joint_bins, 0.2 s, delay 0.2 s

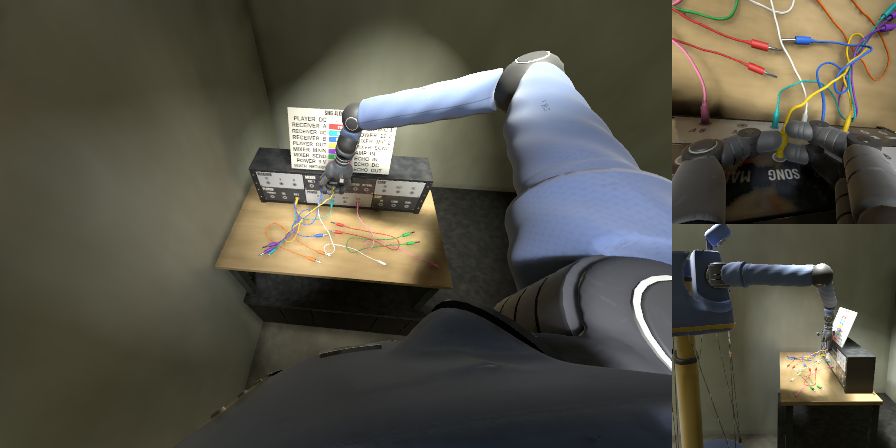R joints 91 44 -112 96 -55 1 70, 812 -236 140, 11 19 -98, 31 92 22, 2, tips 0 -14 158, 15 11 159, -15 10 160. Torso joints 910. Head -19 53. Camera 125 -12 859, 57 -20 -80, -32 -95 1

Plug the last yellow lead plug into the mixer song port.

128 128 128 127 128 128 128 0 128 128 128 128 128 128 128 128 128 128 128 128
